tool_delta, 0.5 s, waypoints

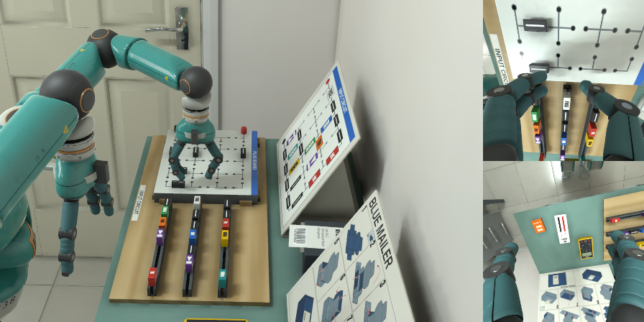R -230 626 809, 0 100 0, 16 0 99, 126, tips 0 -75 146, 12 74 147, -12 74 147. L -97 840 1327, -3 100 0, 100 3 -3, 45, tips 0 32 145, 12 -31 146, -12 -31 147. Base. Camera 931, 1 52 85, 100 -2 0

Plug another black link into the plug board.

R500500501 L407508510497499499501t500500500i500500500m500500500 B500500500
